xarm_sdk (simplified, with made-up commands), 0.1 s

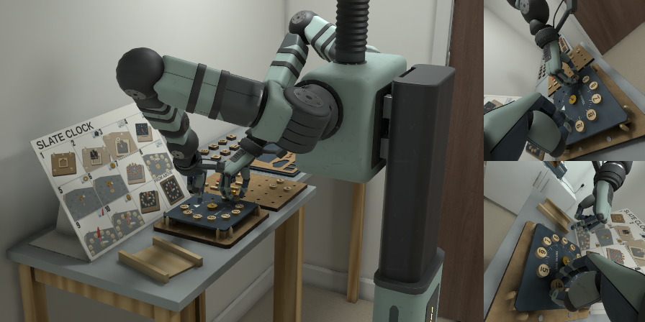R 371 -84 62, 0 -1 -100, 57 82 -1, 16, tips 13 24 104, 20 52 105, 5 53 105, -9 34 51. L 395 54 96, 1 0 -100, -34 94 -1, 0, tips 18 -37 67, 15 -39 104, 5 -36 62, -8 -34 55. Base. Camera -424 1337 741, 45 -83 -34, -88 -48 0
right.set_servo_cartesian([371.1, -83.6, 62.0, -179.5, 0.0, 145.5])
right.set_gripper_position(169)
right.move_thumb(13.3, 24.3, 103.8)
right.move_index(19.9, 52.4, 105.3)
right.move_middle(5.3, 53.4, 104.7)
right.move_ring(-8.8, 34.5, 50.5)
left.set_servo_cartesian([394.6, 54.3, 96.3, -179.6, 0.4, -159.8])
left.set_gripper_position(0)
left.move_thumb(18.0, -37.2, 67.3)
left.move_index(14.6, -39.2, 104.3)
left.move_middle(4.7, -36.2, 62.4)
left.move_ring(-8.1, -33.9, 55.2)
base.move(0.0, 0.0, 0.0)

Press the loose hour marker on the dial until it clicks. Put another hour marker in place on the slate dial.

right.set_servo_cartesian([371.4, -84.0, 61.8, -179.5, 0.0, 145.4])
right.set_gripper_position(16)
right.move_thumb(14.0, 29.0, 102.6)
right.move_index(20.1, 50.3, 105.1)
right.move_middle(5.2, 52.0, 104.2)
right.move_ring(-8.8, 34.5, 50.4)
left.set_servo_cartesian([394.9, 53.5, 95.7, -179.7, 0.4, -159.8])
left.move_thumb(18.0, -37.3, 67.3)
left.move_index(14.1, -40.1, 105.0)
left.move_ring(-8.2, -33.5, 55.6)
base.move(-0.1, 0.1, 0.0)
